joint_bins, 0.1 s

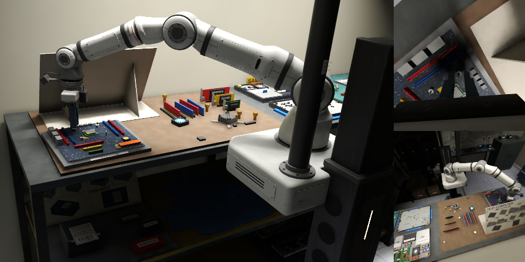R joints -47 67 47 0 66 -16, 559 544 912, 0 0 -100, 89 -45 0, 19. Torso joints 554. Base. Camera -696 832 1430, 78 -48 -39, -50 -86 6

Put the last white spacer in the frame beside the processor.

130 119 141 128 123 126 52 128 128 128 128
